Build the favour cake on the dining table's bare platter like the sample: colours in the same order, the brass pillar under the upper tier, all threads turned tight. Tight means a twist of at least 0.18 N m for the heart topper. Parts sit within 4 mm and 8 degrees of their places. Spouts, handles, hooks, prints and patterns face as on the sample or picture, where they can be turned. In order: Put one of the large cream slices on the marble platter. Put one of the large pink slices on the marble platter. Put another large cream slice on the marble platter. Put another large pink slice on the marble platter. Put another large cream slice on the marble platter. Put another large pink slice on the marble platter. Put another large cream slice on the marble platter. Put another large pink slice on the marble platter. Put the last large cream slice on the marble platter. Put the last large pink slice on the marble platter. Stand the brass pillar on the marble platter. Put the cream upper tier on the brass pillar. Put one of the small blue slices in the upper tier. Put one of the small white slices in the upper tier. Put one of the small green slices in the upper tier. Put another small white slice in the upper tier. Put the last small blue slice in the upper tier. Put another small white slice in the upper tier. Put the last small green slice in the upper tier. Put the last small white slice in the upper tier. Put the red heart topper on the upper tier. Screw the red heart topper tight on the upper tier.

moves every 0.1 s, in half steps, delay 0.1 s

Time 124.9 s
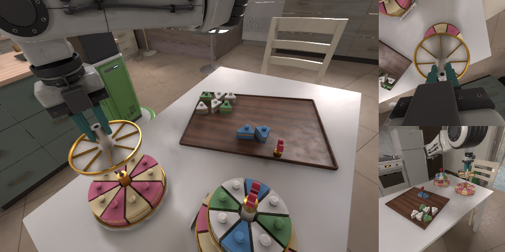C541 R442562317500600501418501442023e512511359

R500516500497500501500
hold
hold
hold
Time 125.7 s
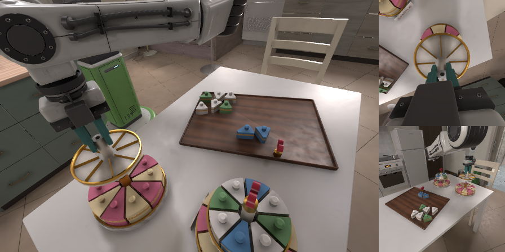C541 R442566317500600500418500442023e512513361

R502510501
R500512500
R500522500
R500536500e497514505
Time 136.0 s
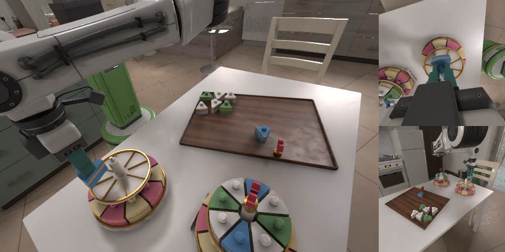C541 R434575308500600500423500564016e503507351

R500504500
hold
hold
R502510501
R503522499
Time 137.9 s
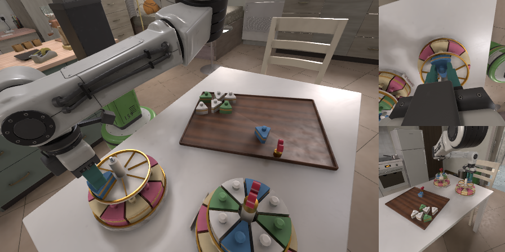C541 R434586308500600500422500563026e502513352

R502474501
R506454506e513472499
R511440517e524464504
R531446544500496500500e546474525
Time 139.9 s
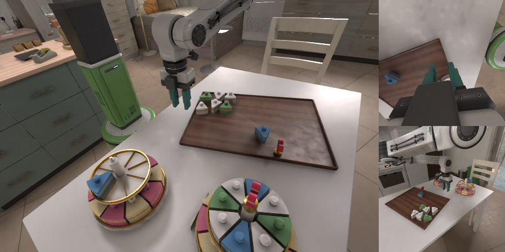C541 R484585377500600500410500545034e544503430

R564520588500494500500e467484651
R564520588500492500500e442510668
R561520588500490500500e423518665
R561520588500492500500e416506646
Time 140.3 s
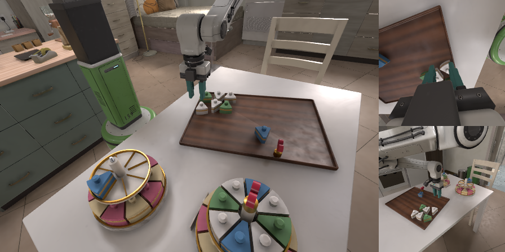C541 R500590398500600499408500539034e533500471

R564520588501492498500e414500623
R564520588501492498500e410504604
R561522586500492500500e423492581
R555524577500494500500e446482553
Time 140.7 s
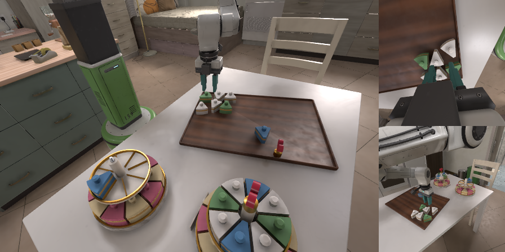C541 R511594415500600500406500534034e519500490

R546526561501494498500e465484535
R528524540e479498517
R516518523500498500500
R506510509
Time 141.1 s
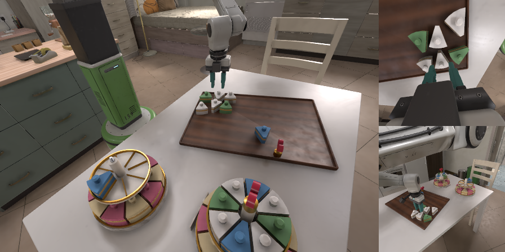C541 R521599429500600500405500530034e510498499

hold
hold
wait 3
R501500498
hold
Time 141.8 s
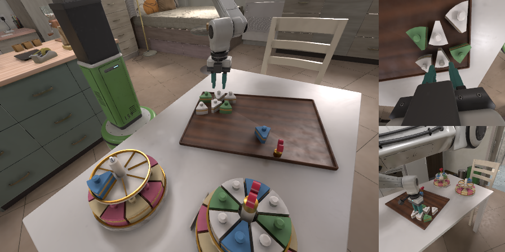C541 R522600429500600500405500530034e510498499

hold
hold
R498514499
R498528499
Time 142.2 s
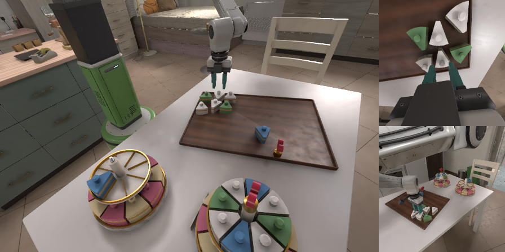C541 R522601429500600500405500530034e510498499

R498534499
R500534500500500500479
R500526500
R500514500
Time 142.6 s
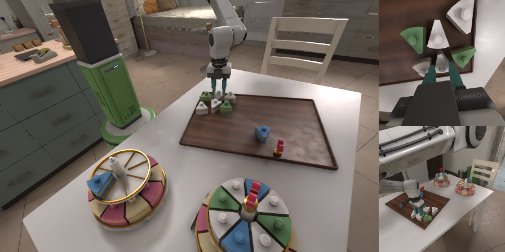C541 R522608429500600500405500530034e510503497

hold
hold
hold
hold
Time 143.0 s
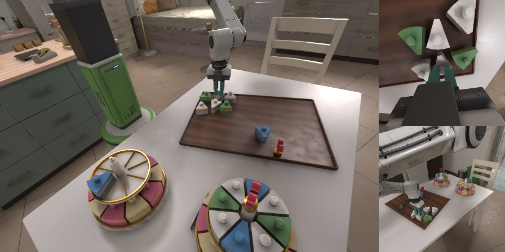C541 R522609429500600500405500530016e510504497

R498488499
R498472499500500500496
R500450500
R495430497500498500500
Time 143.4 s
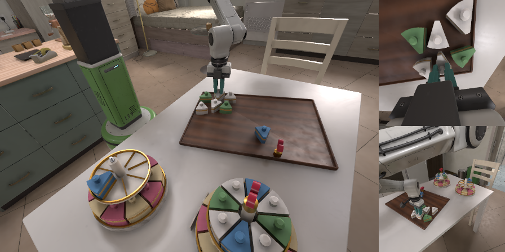C541 R522605429500600500405500530016e510503498

R479418477500488500500
R463420454500476500500
R448436437502468501500
R440454427502464501500
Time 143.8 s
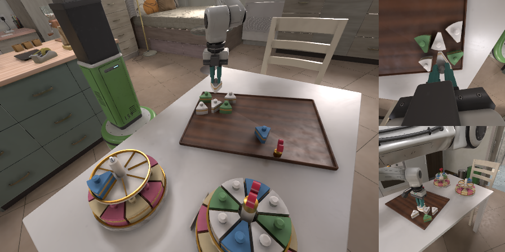C541 R515587421500600500401500515016e512496497

R436466422500462500500
R436472422500462500500
R436478422500460500500
R436480422500460500500
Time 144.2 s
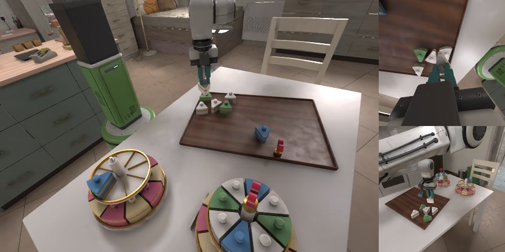C541 R501581404500600500401500487016e522511483

R436478422500460500500
R436478422500462500500e535576382
R436478422500462500500e544546364
R435478424500460500500e555510347
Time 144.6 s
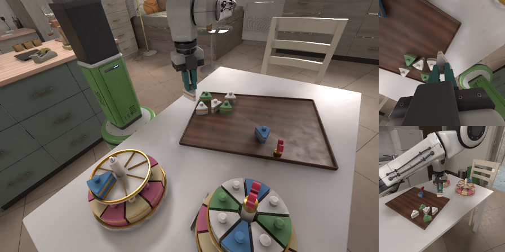C541 R489577390500600500407500463016e527524466

R436478422500460500500e553488336
R436478422499460502500e538474333
R436478422499460502500e522464335
R436478422499460502500e505462340
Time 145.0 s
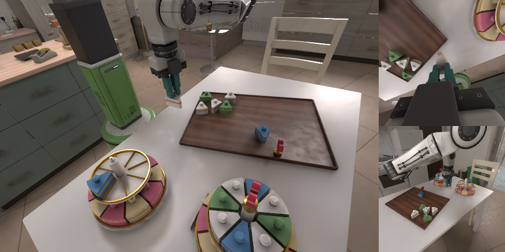C541 R476572373500600500422500438016e538523431

R436478422500460500500e487478353
R436478422500462500500e475478364
R435478424497462501500e463486378
R436478422497460501500e456492389
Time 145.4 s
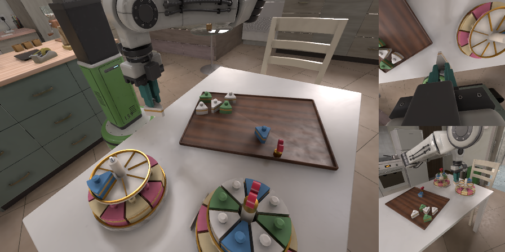C541 R461567354500600500445500416016e534516392

R435478424500460500500e455476391
R436476422500462500500e449474399
R436478422497462501500e443484412
R438480423499460502500e438498423
